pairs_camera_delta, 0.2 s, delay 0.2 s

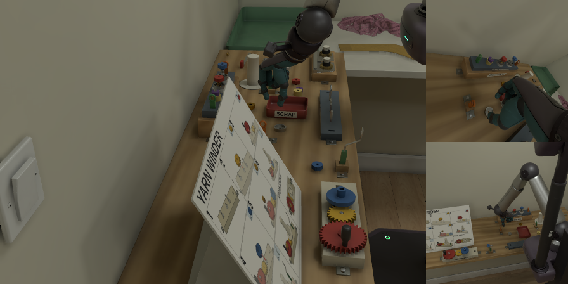R 149 -109 1368, 4 87 49, -58 -37 72, 21, tips 15 21 124, 15 72 125, 6 43 74, -10 40 66, -21 39 59. Base. Camera 673, -3 -88 -48

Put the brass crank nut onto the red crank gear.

position x=-34 y=-43 z=+106 rotation rx=+0.8 ry=+16.1 rz=+9.5 grip=+1 thumb thumb_x=+0 thumb_y=+0 thumb_z=+0 index index_x=+0 index_y=+0 index_z=+0 middle middle_x=+0 middle_y=+0 middle_z=+0 ring ring_x=+0 ring_y=+0 ring_z=+0 little little_x=-1 little_y=+0 little_z=-1 | base forward=+0 left=+0 turn_left=+0.0
